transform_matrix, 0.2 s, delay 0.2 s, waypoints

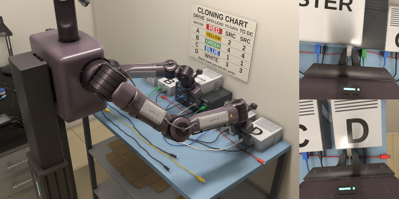R 677 -352 40, 35 0 -94, 0 -100 0, 16. L 675 -43 84, 42 0 -91, 0 -100 0, 15. Base. Camera -400 -1091 995, 51 69 -52, 80 -60 -1
right matrix: 0.936 0.001 0.351 0.677 0.001 -1.000 0.001 -0.352 0.351 -0.001 -0.936 0.040; gripper: 0.016
left matrix: 0.909 -0.001 0.417 0.675 -0.001 -1.000 0.000 -0.043 0.417 -0.001 -0.909 0.084; gripper: 0.015
base: 0.000 0.000 0.000

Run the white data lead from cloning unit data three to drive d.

right matrix: 0.935 -0.004 0.355 0.677 -0.004 -1.000 -0.002 -0.352 0.355 0.001 -0.935 0.040; gripper: 0.025
left matrix: 0.906 0.006 0.422 0.675 0.005 -1.000 0.002 -0.043 0.422 0.000 -0.907 0.083; gripper: 0.025
